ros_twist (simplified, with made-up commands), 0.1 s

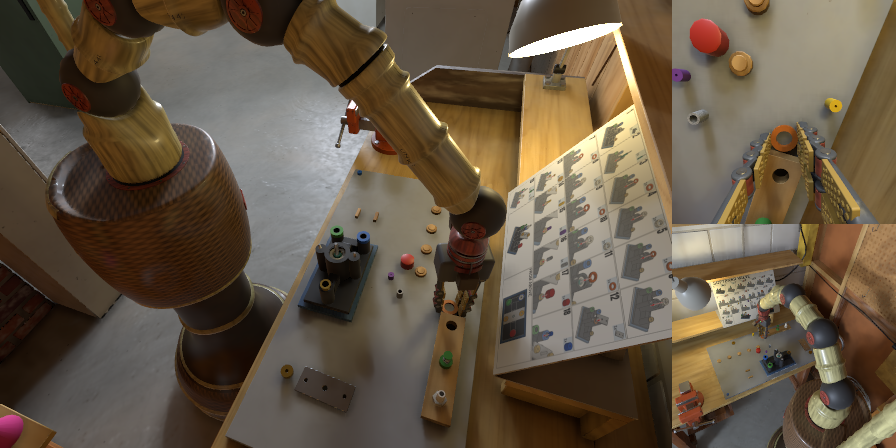R 550 -470 818, 0 0 -100, 94 -34 0, 33. Base. Camera 244 -775 1522, 17 65 -74, 94 -34 -8

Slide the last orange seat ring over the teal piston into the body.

twist: {linear: {x: 0.000, y: 0.000, z: 0.000}, angular: {x: 0.00, y: 0.00, z: 0.00}}
gripper: {position: 0.028}
cmd_vel: {linear: {x: 0.000, y: 0.000}, angular: {z: 0.00}}
